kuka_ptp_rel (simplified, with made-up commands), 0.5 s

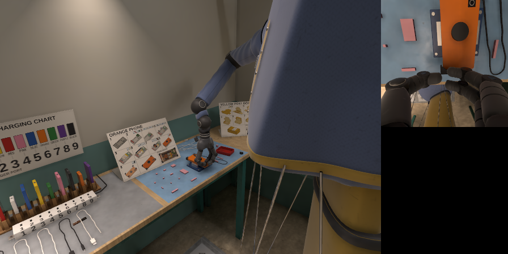R joints 74 67 -119 125 -56 -29 -95, 422 -398 57, -1 -1 -100, -56 -83 1, 8, tips 0 -17 159, 15 14 161, -15 12 159. Torso joints 919. Base. Camera 155 648 676, 30 -89 -33, -95 -30 -5

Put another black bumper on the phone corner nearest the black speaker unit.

PTP_REL {A1 -0.60, A2 -0.17, A3 -0.05, A4 -0.54, A5 0.69, A6 -0.20, A7 -0.55}
GRIP(0.0)
